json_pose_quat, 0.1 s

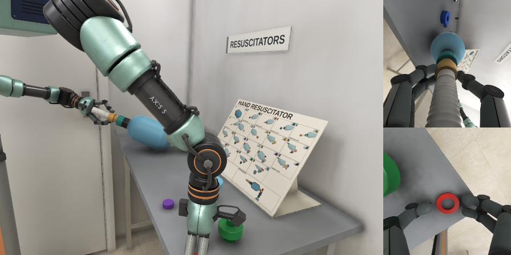R 105 -687 4, 0 0 -100, -89 -45 0, 47, tips 0 -32 129, 12 31 130, -12 32 130. L 367 39 153, 44 -84 -32, 32 -19 93, 32, tips 0 24 145, 12 -25 146, -12 -24 145. Base. Camera -233 -920 396, 76 60 -25, 63 -78 4
{"right": {"position": [0.105, -0.687, 0.004], "rotation": [0.001, 0.851, -0.524, -0.002], "gripper": 0.047, "thumb": [0.000, -0.032, 0.129], "index": [0.012, 0.031, 0.130], "middle": [-0.012, 0.032, 0.130]}, "left": {"position": [0.367, 0.039, 0.153], "rotation": [0.576, 0.766, 0.273, 0.084], "gripper": 0.032, "thumb": [0.000, 0.024, 0.145], "index": [0.012, -0.025, 0.146], "middle": [-0.012, -0.024, 0.145]}, "base": [0.000, 0.000, 0.000]}

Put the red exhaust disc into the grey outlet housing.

{"right": {"position": [0.105, -0.687, 0.002], "rotation": [0.000, 0.854, -0.521, 0.004], "thumb": [0.000, -0.033, 0.129], "index": [0.012, 0.032, 0.131]}, "left": {"gripper": 0.017, "thumb": [0.000, -0.013, 0.125], "index": [0.012, 0.009, 0.130], "middle": [-0.012, 0.008, 0.131]}}
